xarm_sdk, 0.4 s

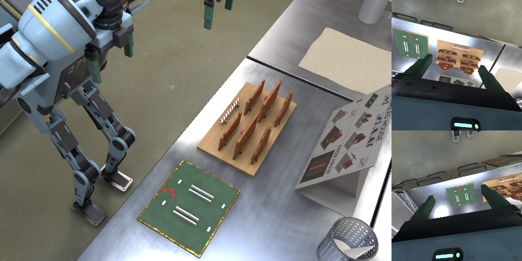R 392 -179 429, 0 0 -100, 0 100 0, 110. L 499 156 437, 0 0 -100, 0 100 0, 110. Base. Camera 903 -701 1045, -29 57 -77, 85 52 7
right.set_servo_cartesian([392.0, -179.2, 429.4, -179.9, 0.0, -179.9])
right.set_gripper_position(850)
left.set_servo_cartesian([499.5, 156.2, 436.6, -179.9, -0.2, 179.9])
left.set_gripper_position(850)
base.move(0.0, 0.0, 0.0)

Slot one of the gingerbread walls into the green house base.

right.set_servo_cartesian([392.5, -180.2, 429.2, -180.0, 0.1, -179.9])
left.set_servo_cartesian([499.9, 155.3, 437.1, -179.9, -0.1, 179.9])
base.move(24.0, -29.8, 0.1)
